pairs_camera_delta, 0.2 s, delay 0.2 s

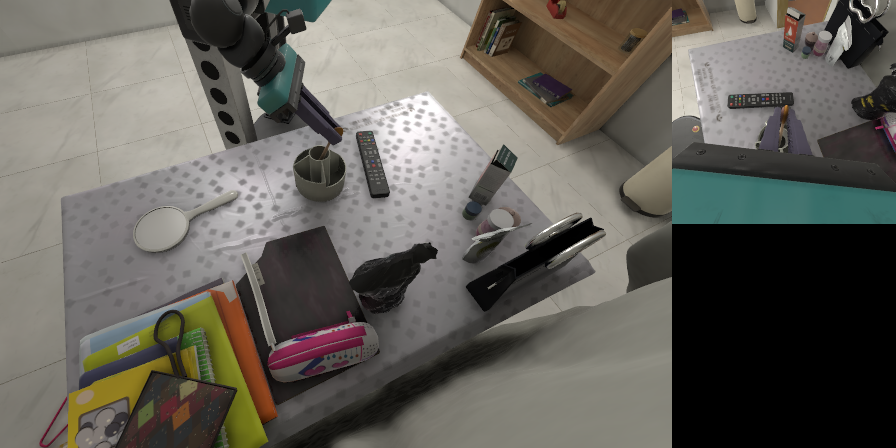R -3 -180 629, 62 43 66, -6 86 -50, 13. Camera 608, 3 -52 -85

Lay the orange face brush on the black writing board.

position x=+11 y=-36 z=-59 rotation rx=+0.1 ry=+0.1 rz=-0.1 grip=-13
